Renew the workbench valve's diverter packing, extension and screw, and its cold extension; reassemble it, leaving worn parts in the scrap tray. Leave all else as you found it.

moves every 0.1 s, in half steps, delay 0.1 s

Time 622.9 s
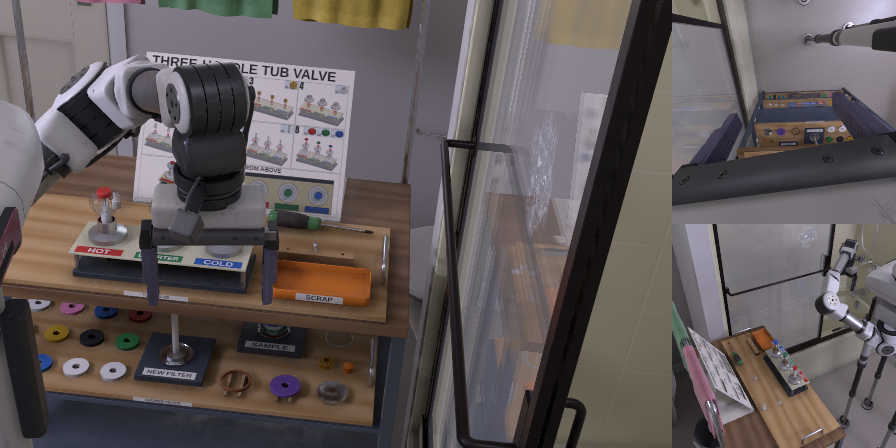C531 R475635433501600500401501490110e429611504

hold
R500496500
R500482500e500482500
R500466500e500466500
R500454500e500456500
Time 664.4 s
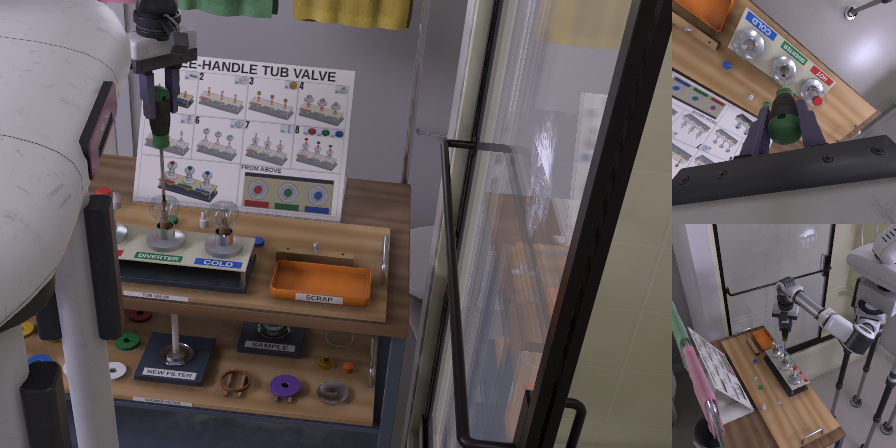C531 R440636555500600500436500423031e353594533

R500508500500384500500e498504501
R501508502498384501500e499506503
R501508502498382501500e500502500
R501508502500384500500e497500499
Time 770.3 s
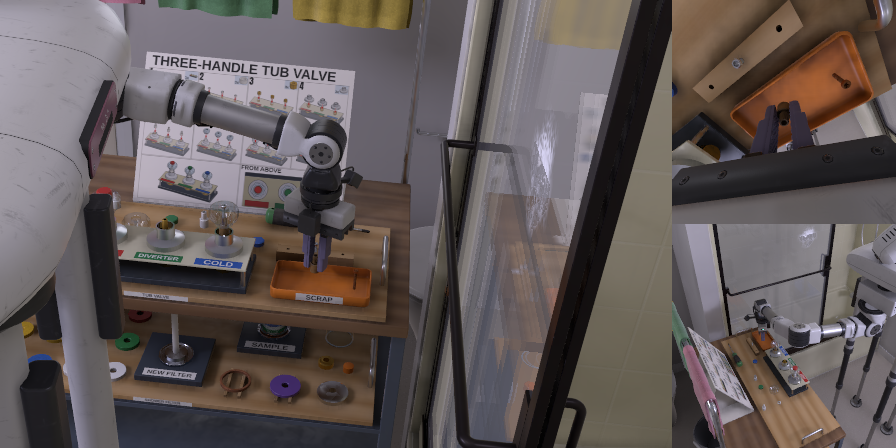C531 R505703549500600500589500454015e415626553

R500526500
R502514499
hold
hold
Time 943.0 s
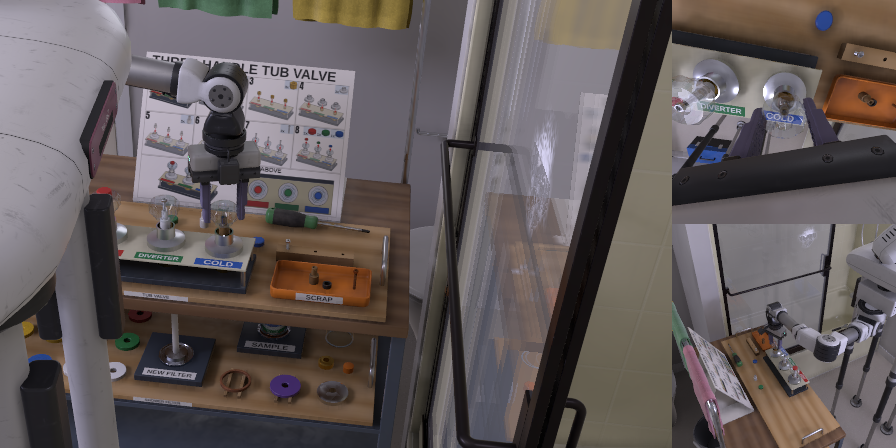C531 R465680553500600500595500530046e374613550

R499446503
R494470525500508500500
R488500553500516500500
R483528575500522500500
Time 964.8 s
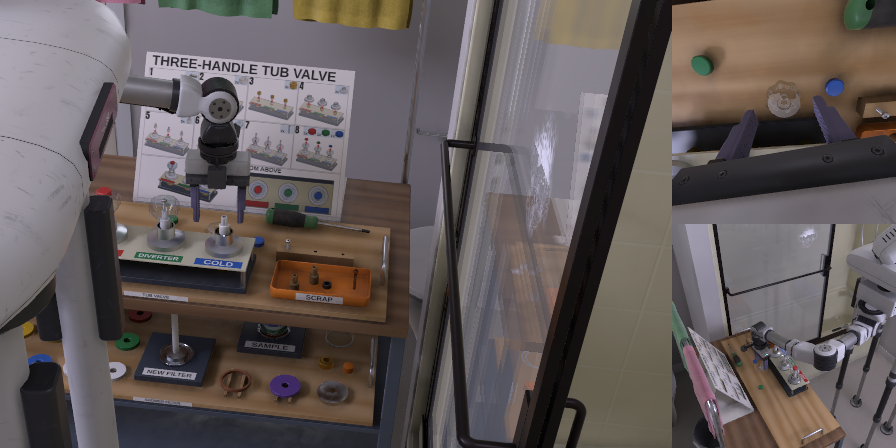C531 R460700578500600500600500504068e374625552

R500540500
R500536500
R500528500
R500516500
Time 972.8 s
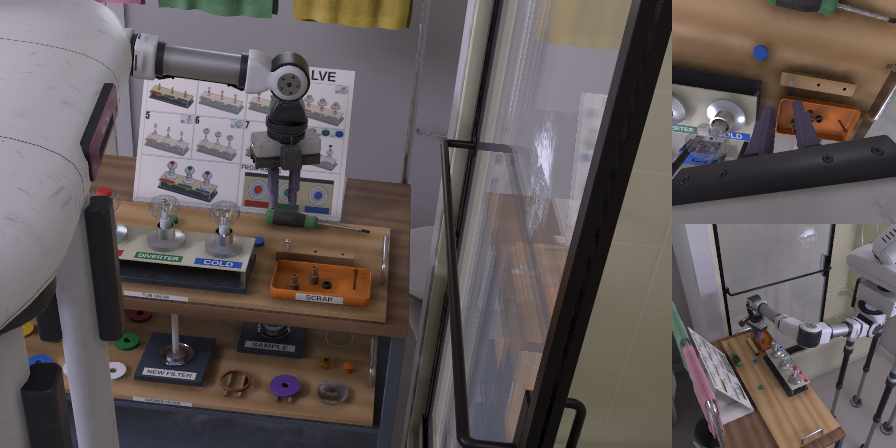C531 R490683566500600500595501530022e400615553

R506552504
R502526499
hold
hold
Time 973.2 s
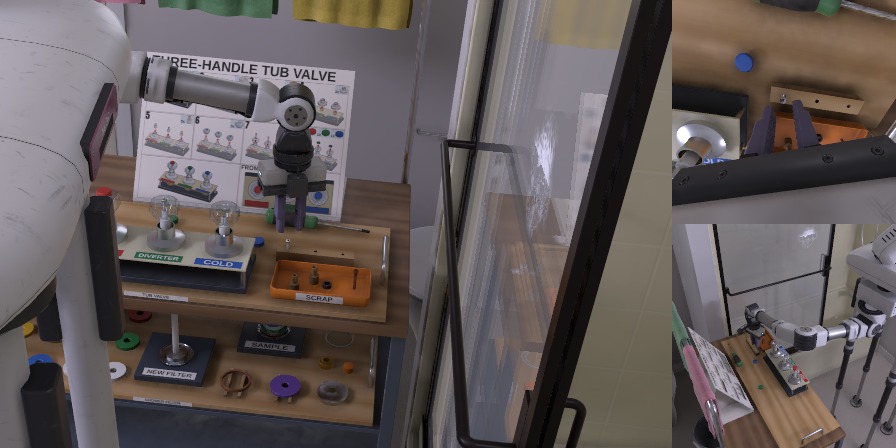C531 R492695568500600500595500530022e403621554

hold
hold
R498514501
R499530503
R499534503
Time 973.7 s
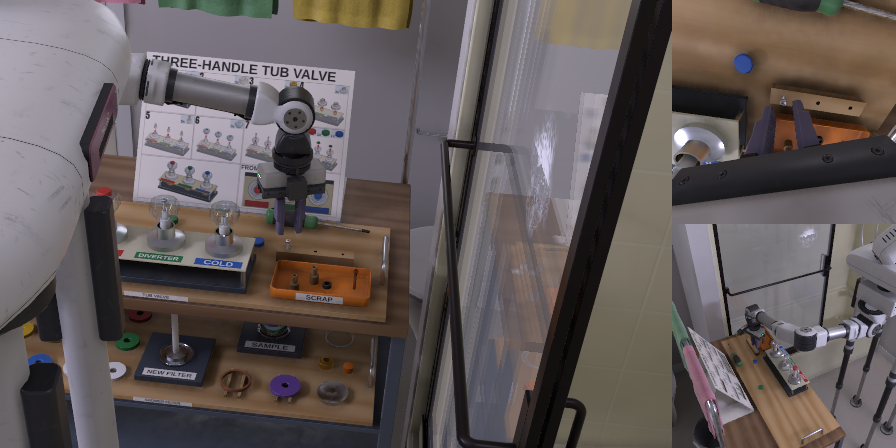C531 R492697568500600500595500530022e403622554

R500526500
R498514501
R500504500
hold
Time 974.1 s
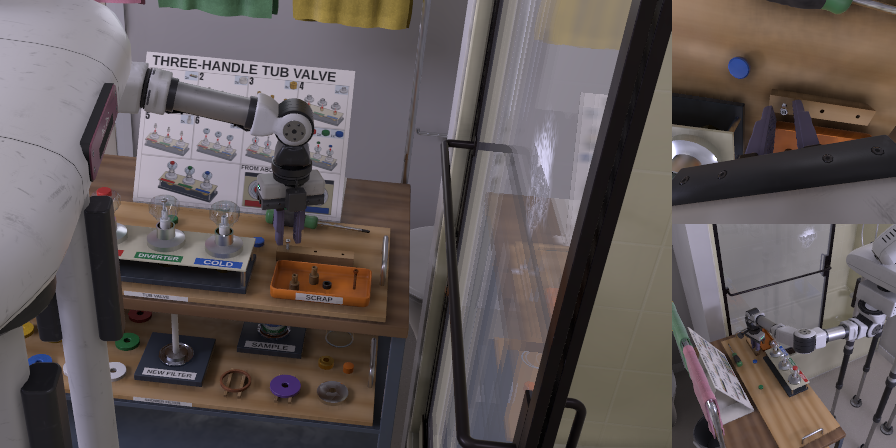C531 R492701568500600500595500530022e403625555

R500500500500500500496
hold
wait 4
R500500500500500500496
hold
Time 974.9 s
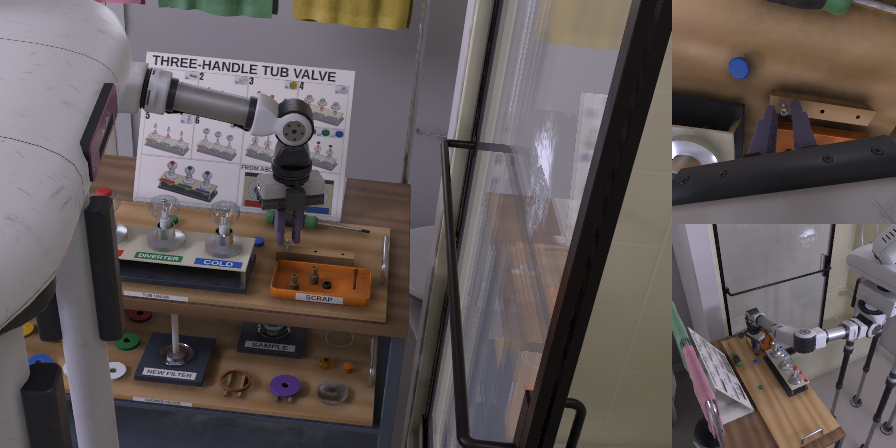C531 R492701568500600500595500530015e403625555

R500500500500500500496
hold
R500500500500500500497
hold
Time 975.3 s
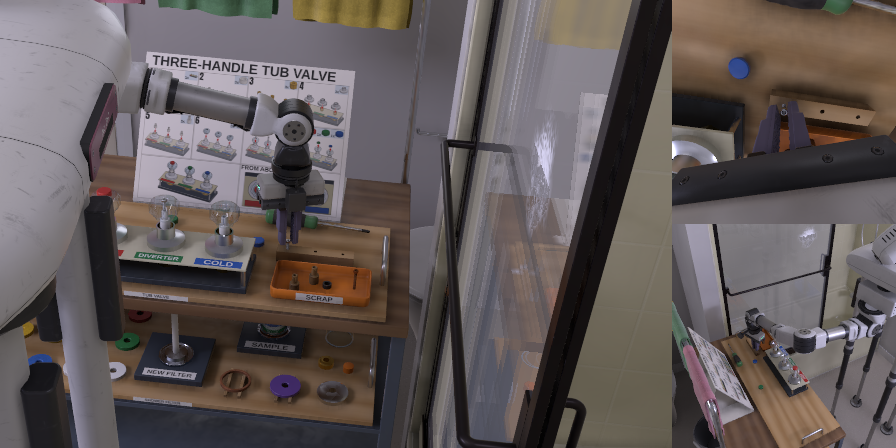C531 R492701568500600500595500530011e403625555

R500500500500500500497
hold
hold
hold
R500478500
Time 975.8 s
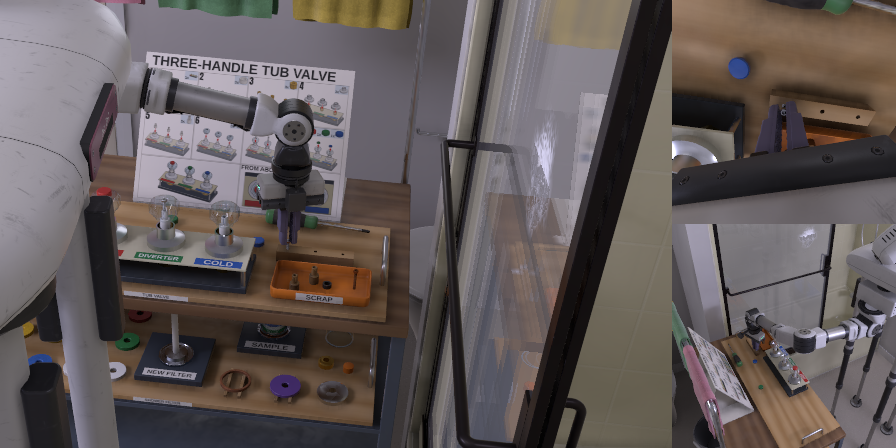C531 R492701568500600500595500530008e403625555

R500456500
R500444500
R499442498
R498430496e491474495
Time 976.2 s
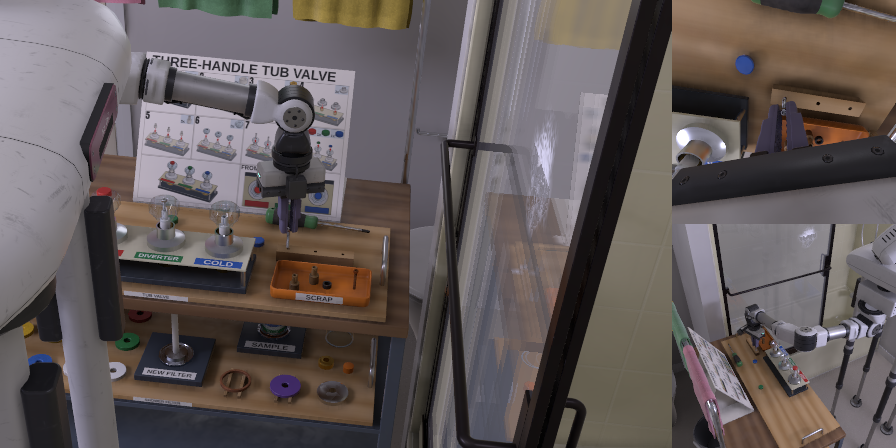C531 R492694568500600500595500530008e403621554

R493420495e486468494
R479412488
R460414477
R441426467
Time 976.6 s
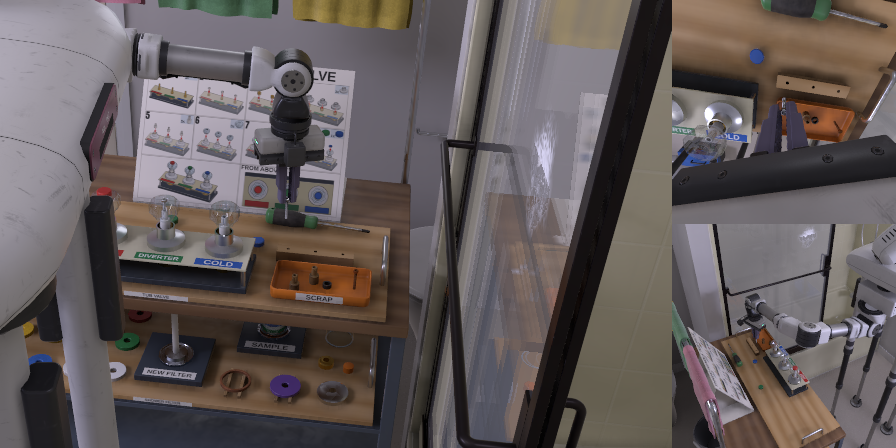C531 R490677567500600500595500530008e400613553

R428442458
R422458454
R422470454
R437480462e437504489
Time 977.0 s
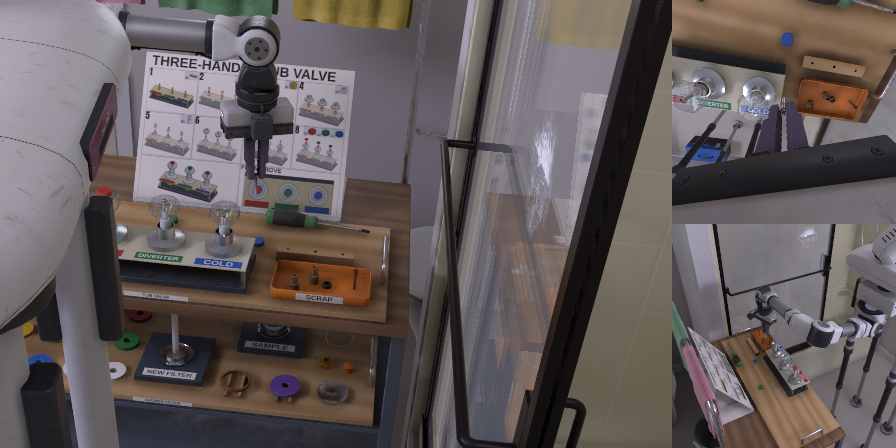C531 R475663559500600501595499530008e384604549

R456486475e457526499
R479494488e479524503
hold
hold
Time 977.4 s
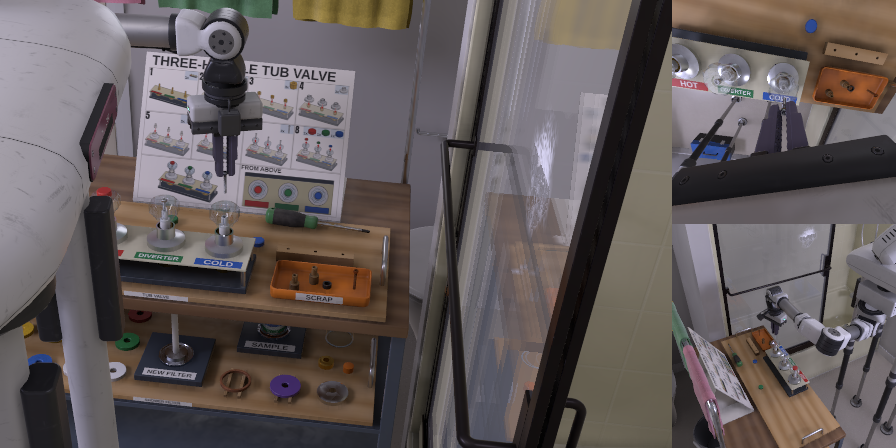C531 R465660553501600500595499530008e374606548

R500502500
hold
hold
hold
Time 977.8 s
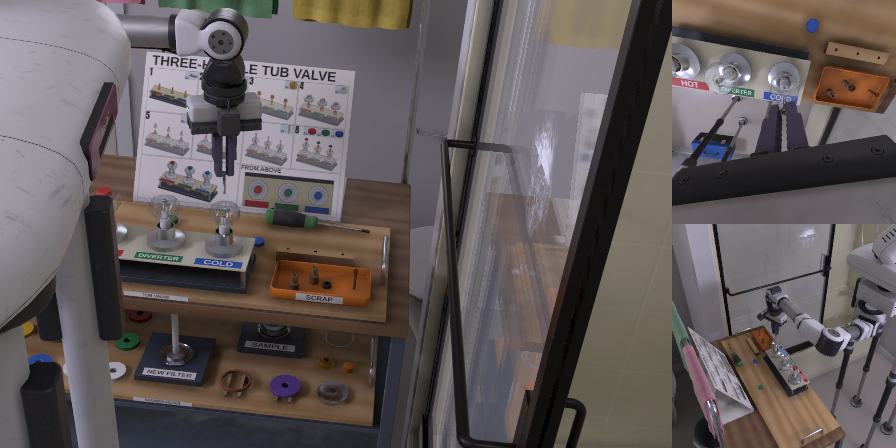C531 R465660553500600500595500530008e374607548

R500502500
R500506500
R499510503
R499512503
R499512503
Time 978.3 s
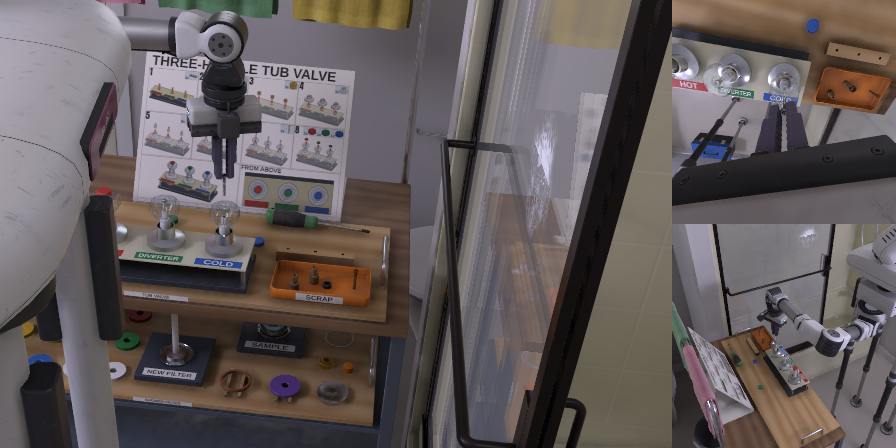C531 R465661553500600500595500530008e374607548

R500512500
R500512500
R500512500
R500510500
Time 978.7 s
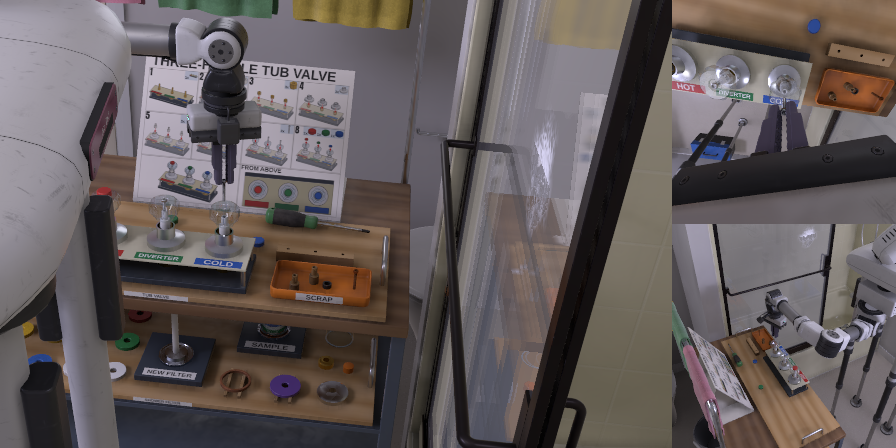C531 R465664553500600500595500530008e374608548

R500510500
R500512500
R500512500
R500512500
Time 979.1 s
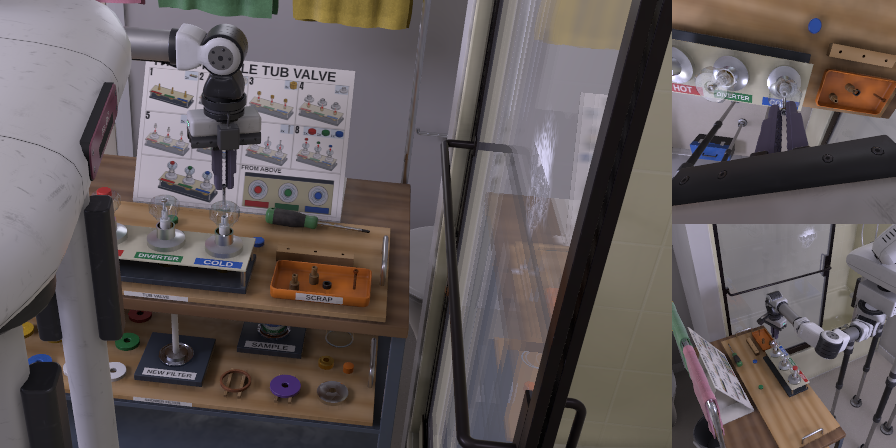C531 R465667553500600500595500530008e374609549

R500512500
R500512500
R500512500
R500510500
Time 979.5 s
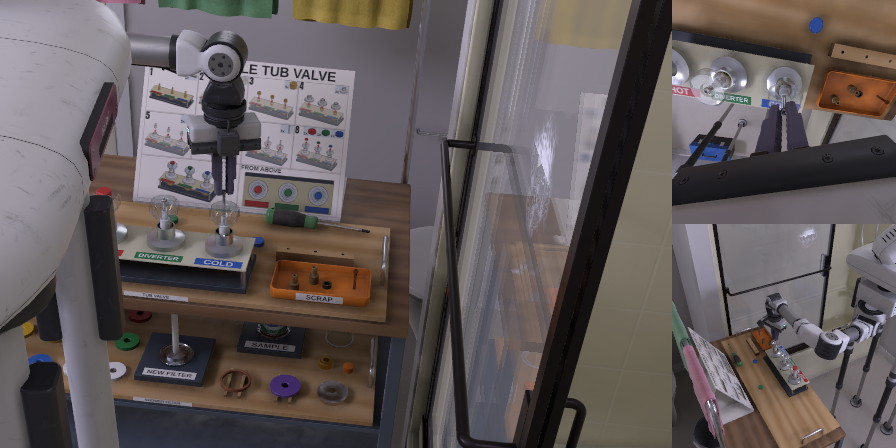C531 R465669553500600500595500530008e374611549

R500510500
R500512500
R500512500
R500512500
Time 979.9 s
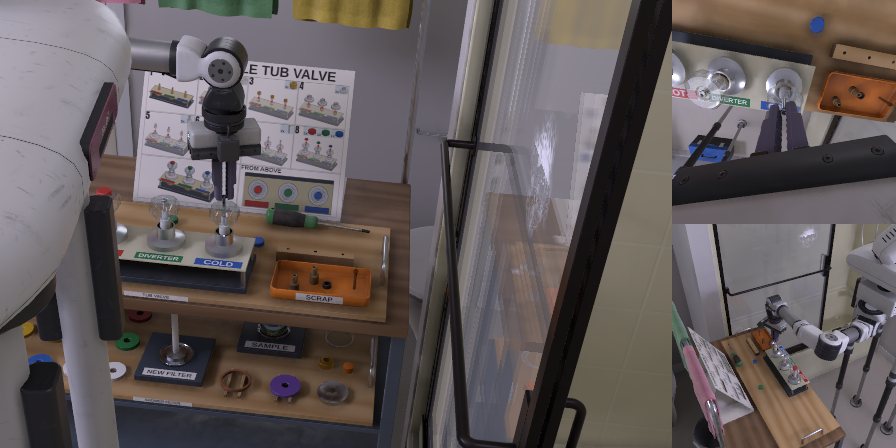C531 R465672553500600500595500530008e374611549

R500512500
R500512500
R500512500
R500512500
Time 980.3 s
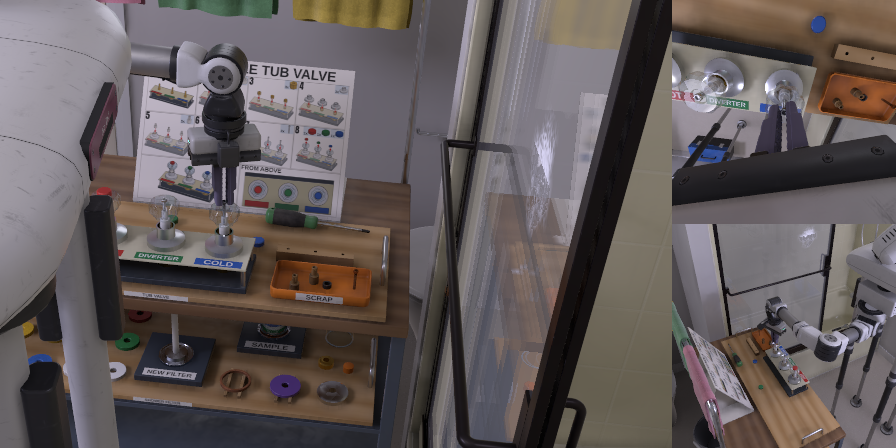C531 R465674553500600500595500530008e374613550

R500510500
hold
R500500500
hold
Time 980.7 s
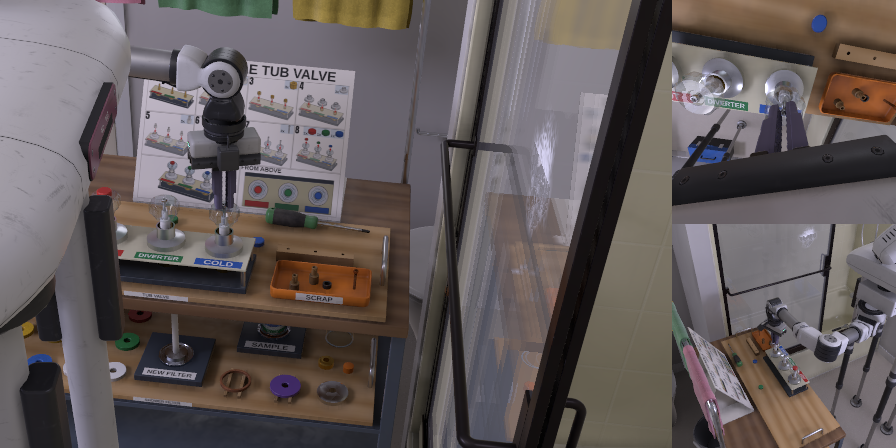C531 R465675553500600500595500530008e374613550

hold
hold
R501500502
hold
R501500502500500500510
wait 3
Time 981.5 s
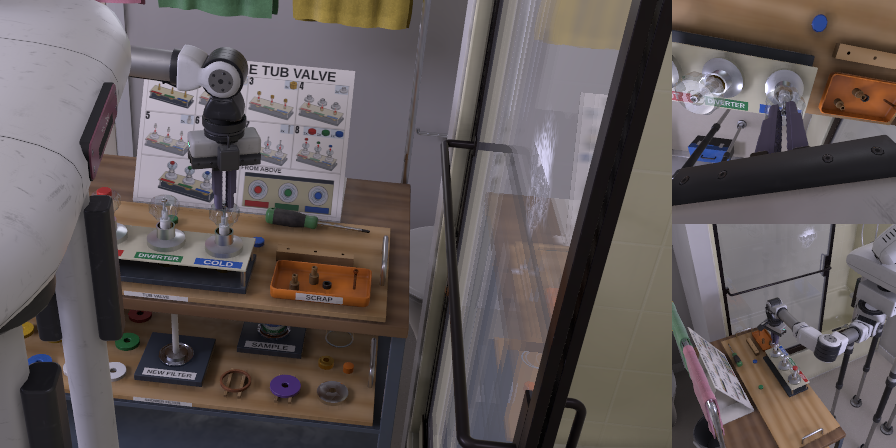C531 R465675553500600500595500530008e374613550

hold
hold
hold
hold
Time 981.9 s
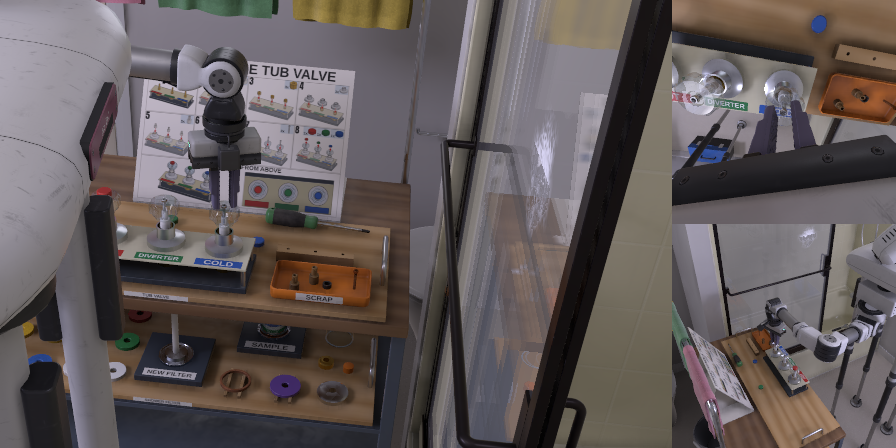C531 R465675553500600500595500530018e374613550

R501476502500502500500
R504456507499508498505
R515466526500534491500
R527490547500562482511
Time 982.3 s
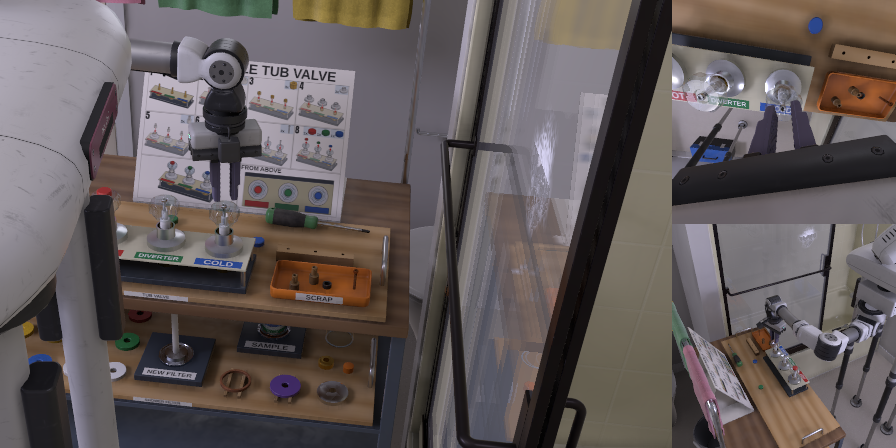C531 R466669555501600500597499524018e374612550

R536516560505578478500
R538534564508582476505
R538540564511582477500
R538540564515582477506
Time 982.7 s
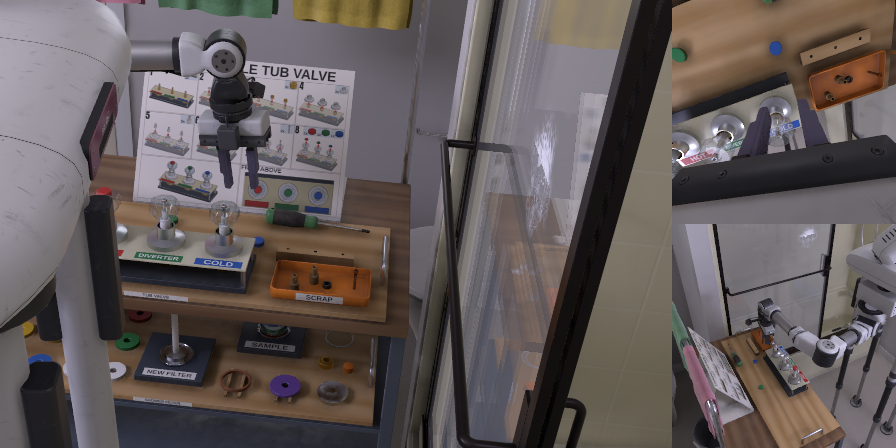C531 R473674567517599498593483468034e375625552

R538540564519582475500
R538540564522582476505
R538538564525580474500
R538538564530578474505
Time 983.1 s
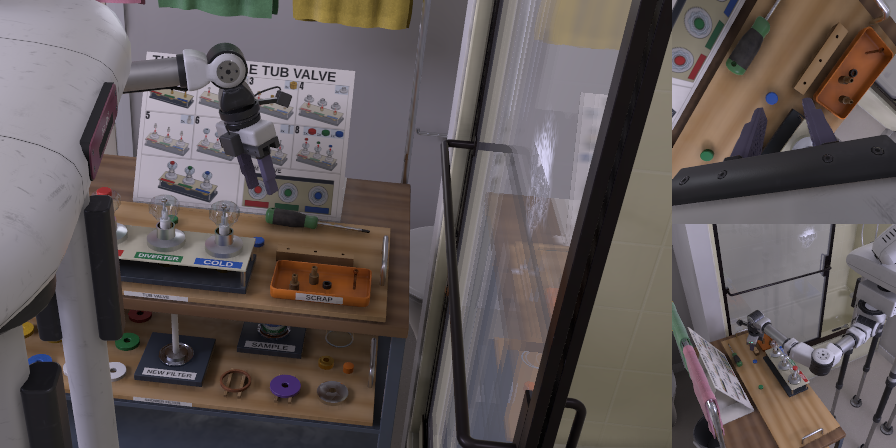C531 R481681579530595497561478424045e377634553

R537536562531574473500
R535532558531568476500
R527526545527552482500
R518518531521536488500
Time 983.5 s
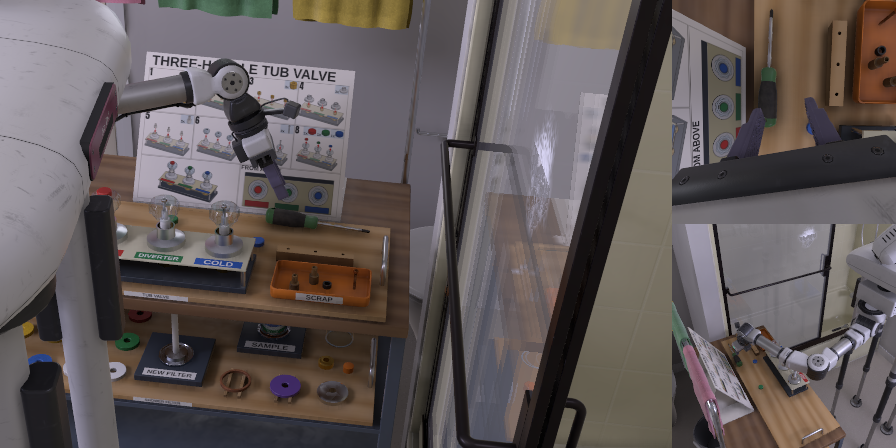C531 R489689592545589495508491401050e381645554

R508508516512520492500
R504502505503506496503
R500500500500500500500
hold
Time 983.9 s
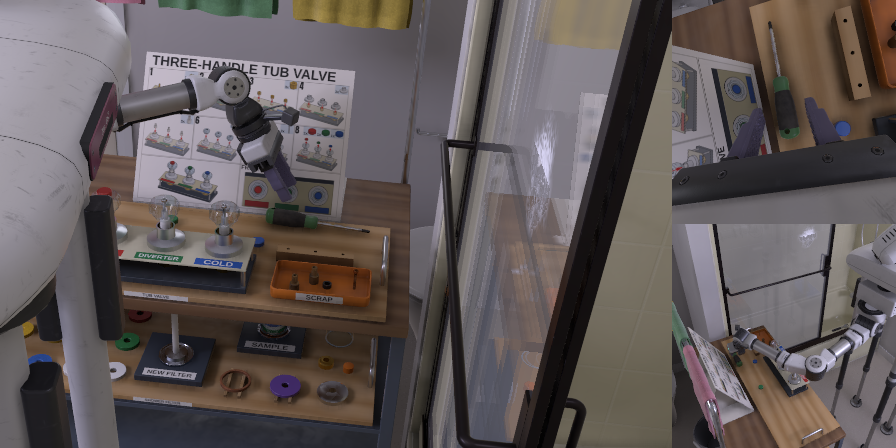C531 R491692597550586495490500400050e384648554

R500500500
hold
hold
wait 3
Re498490501
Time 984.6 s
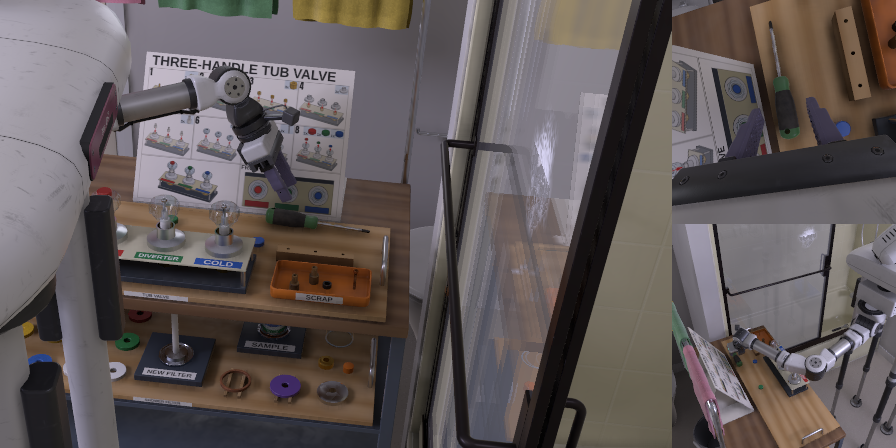C531 R491692597550587495490500400053e384648554

Re495470503
Re493452504
Re495448503
Re499450503
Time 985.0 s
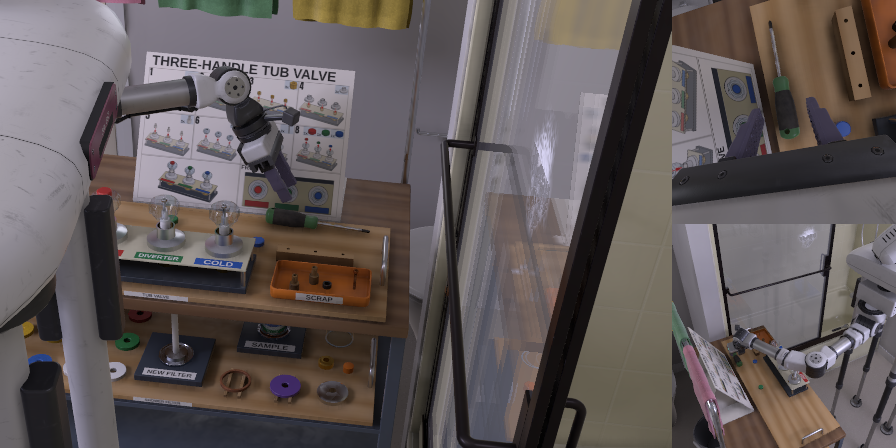C531 R491692596550587495490500400053e383640554

hold
hold
hold
hold
R498512501501500506500
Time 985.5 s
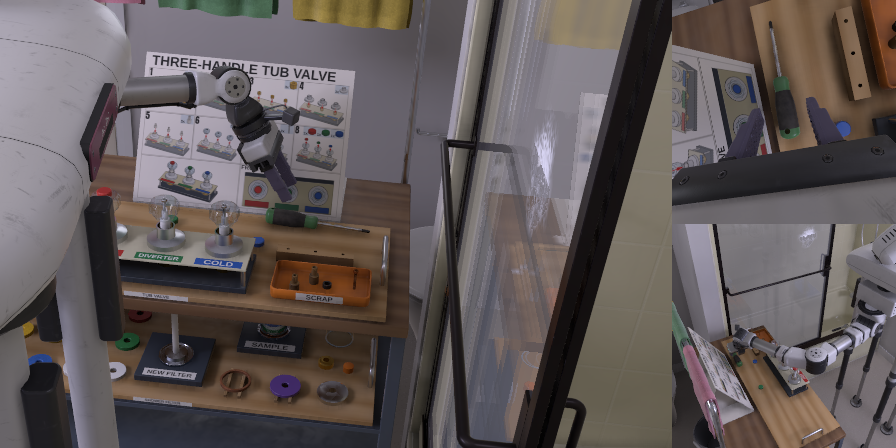C531 R491691597550587495490500400053e383636554

R495526504502500513500
R494540505502502517500
R492548506503502519500
R495550503502500513500
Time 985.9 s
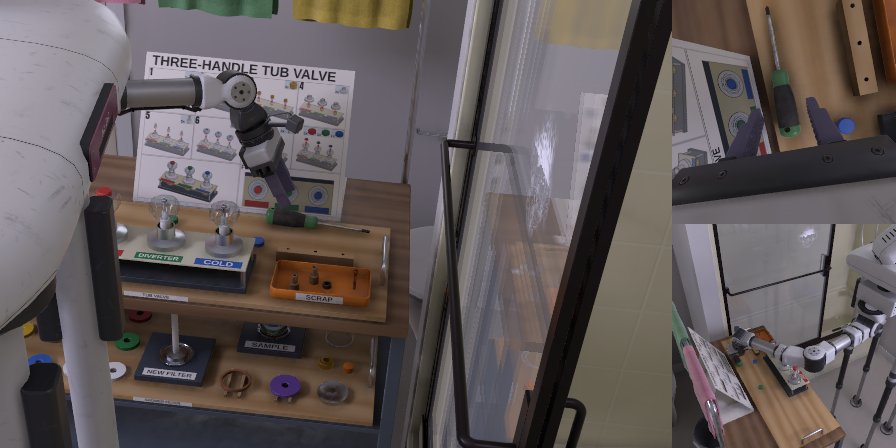C531 R490696597543590496490500401053e386636555

R496544502
R498538501
R500530500
R502518499
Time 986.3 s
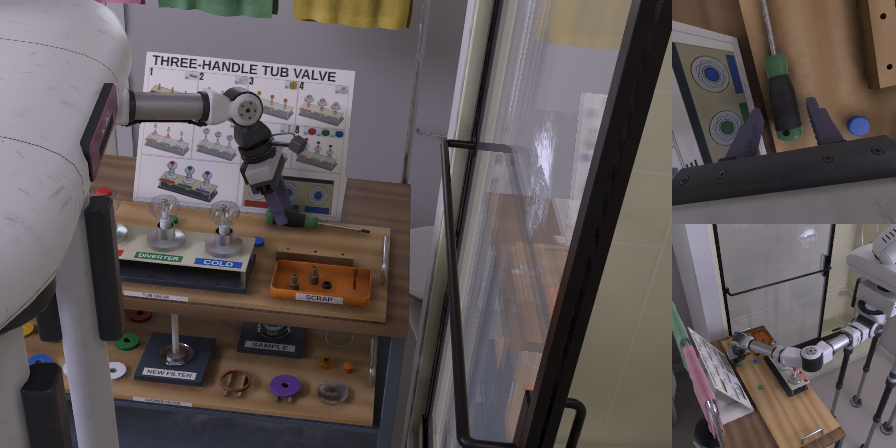C531 R489706598538593496490500401053e389639555

hold
hold
R498500501500500500497
hold
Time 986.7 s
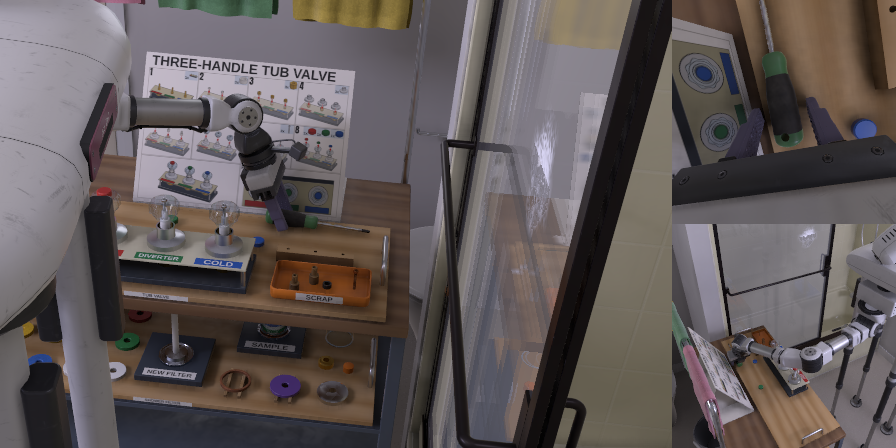C531 R490709598538592496489500401053e389640555

R500500500
R500500500500500500497
R500500500500500500497
R500500500500500500497
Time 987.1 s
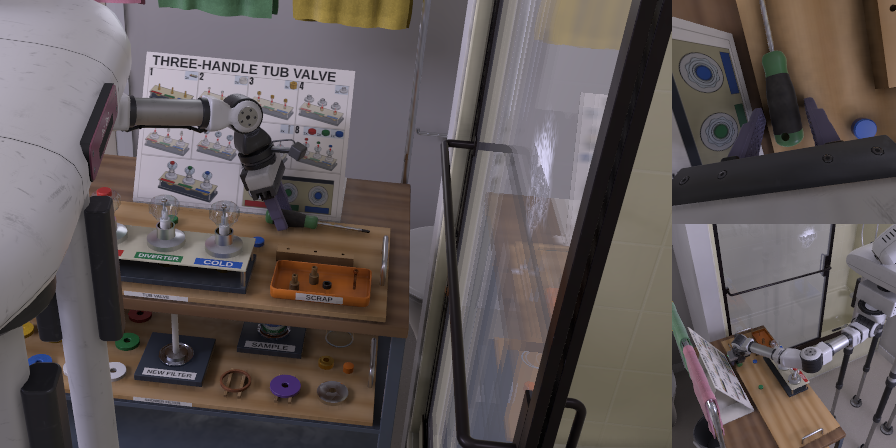C531 R490709598538592496489500401047e389640555

R500500500500500500497
R500500500500500500497
R500500500500500500497
R500500500500500500497
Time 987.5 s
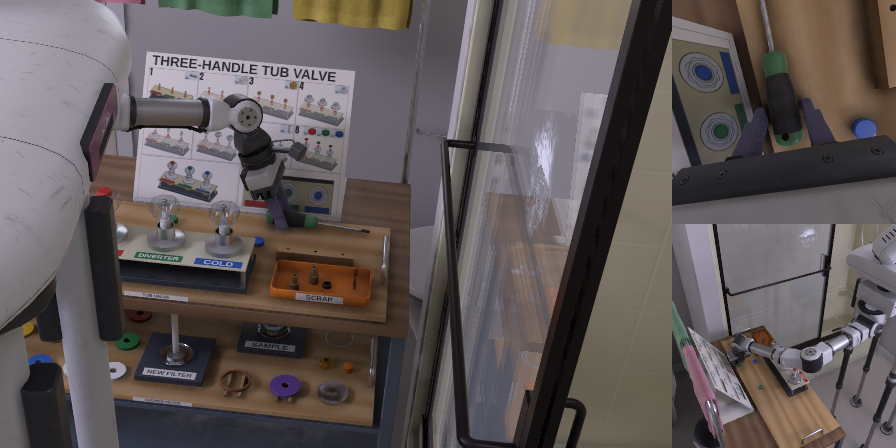C531 R490709598538592496489500401041e389640555

R500500500500500500497
R500500500500500500497
R500500500500500500497
R500500500500500500497
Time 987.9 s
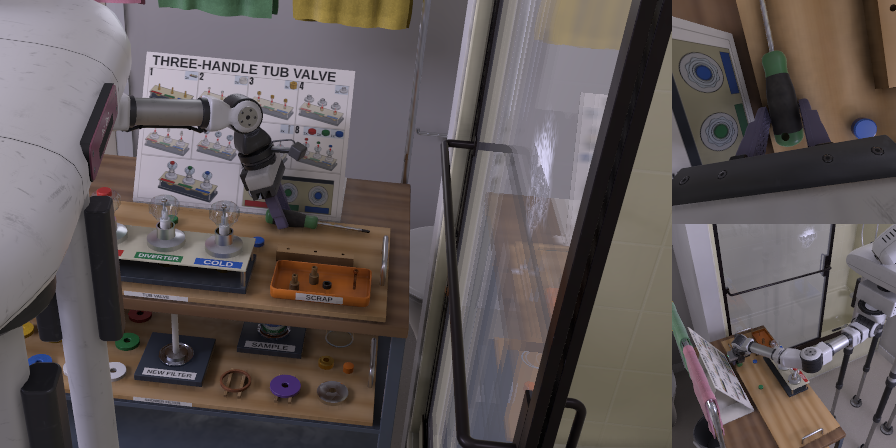C531 R490709598538592496489500401035e389640555

R500500500500500500497
hold
R500500500500500500497
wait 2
R500474500501502502500
R502448499503504501500
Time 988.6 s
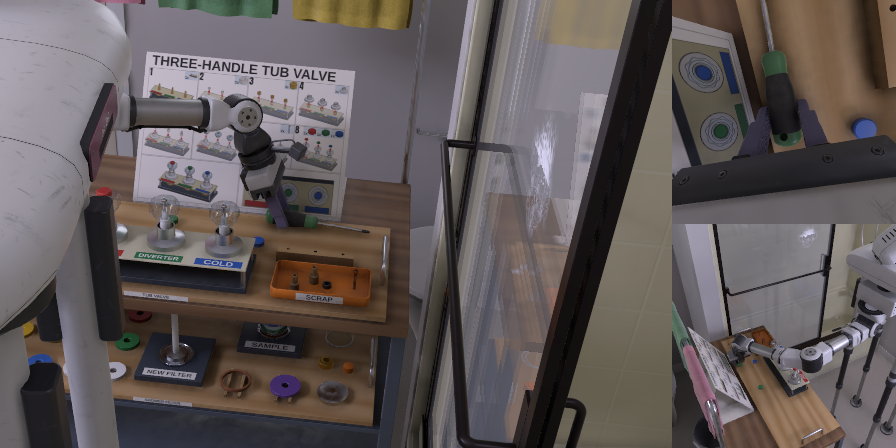C531 R489707598537593496489500401033e389639555

R504422498511512504500
R506410499521524507500
R513414500537544513500
R517432498550560520500
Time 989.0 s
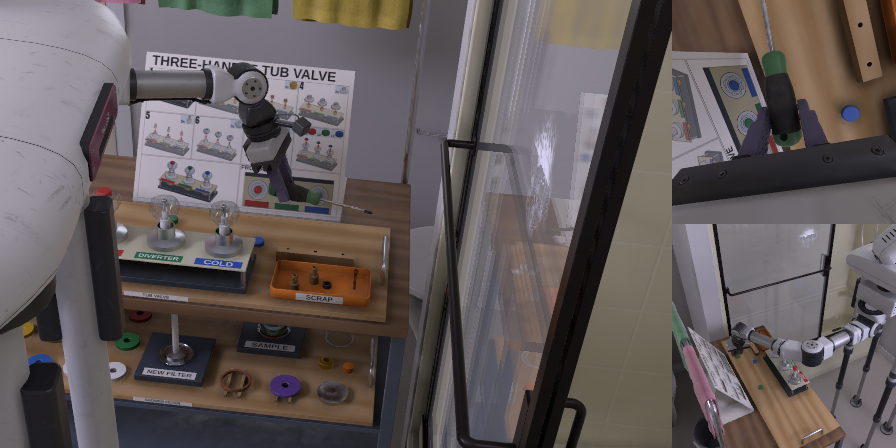C531 R491691598534594503476512404033e389631555

R520450499553566525500
R518464500553568530500
R518472500551568535500
R518472500548566539500
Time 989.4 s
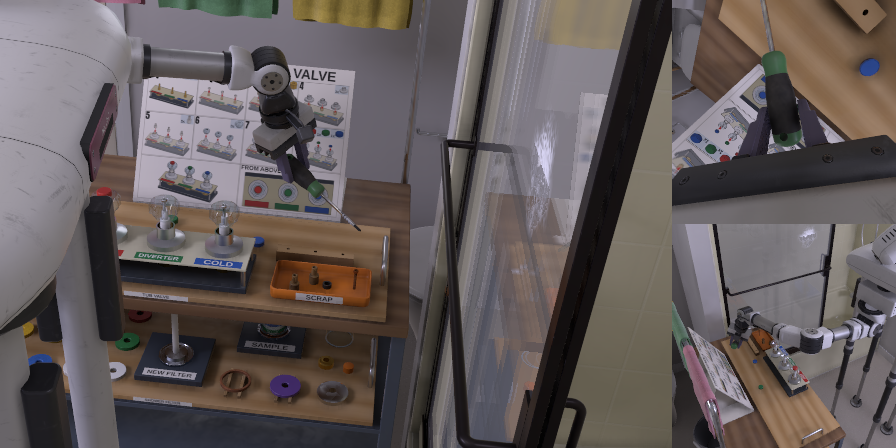C531 R494681598522594527429534438033e394618554

R520470499544564545500
R519470497542562549500
R518472496537558549500e541472489
R513476489529548546500e534486492
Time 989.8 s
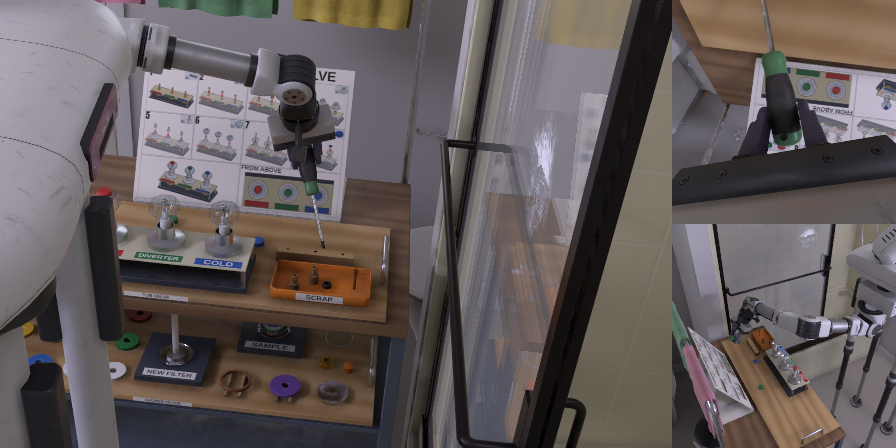C531 R499675597510586550402517489033e404608551

R506486472510530529500
R499494453486512512500
R496490442462502503500
R498484436444498503500
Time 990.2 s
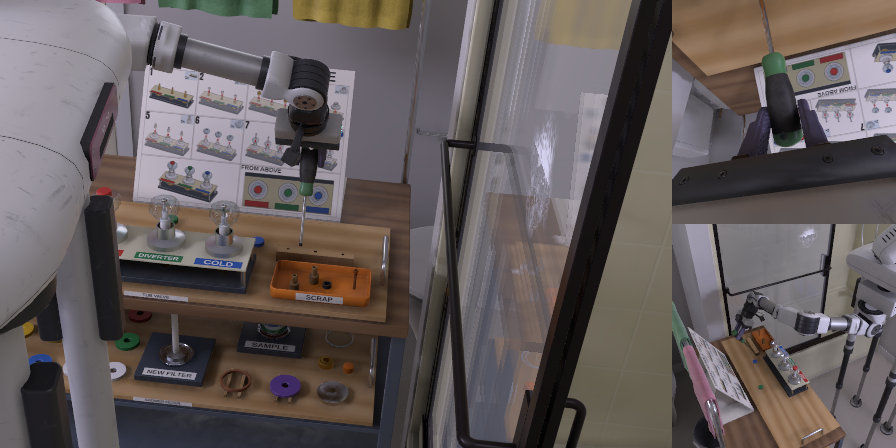C531 R499672588504589545400500509033e408605550

R497482435437498504497
R498486432439500503497
R497490439454500502500
R496494451470500502497
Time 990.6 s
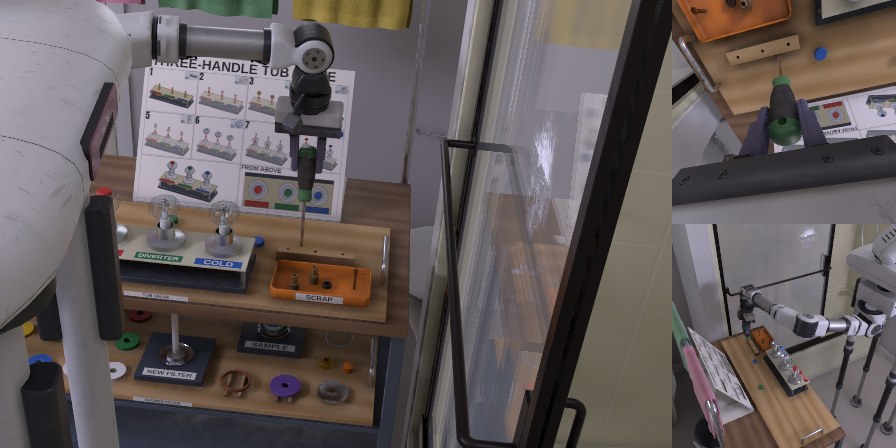C531 R499669576501600509400500509032e409609551

R497496472485500501500
R499498489
hold
hold
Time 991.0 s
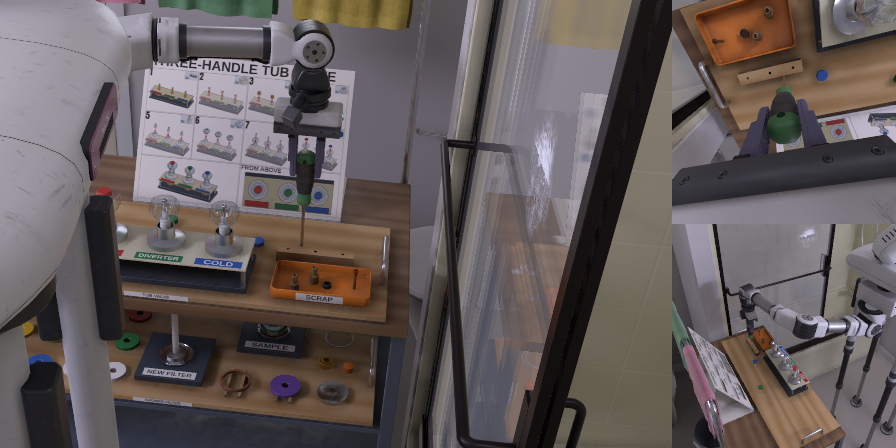C531 R498668571500600501400500508031e409610551

R500500500498500501497
hold
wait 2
R499502498
R499504498
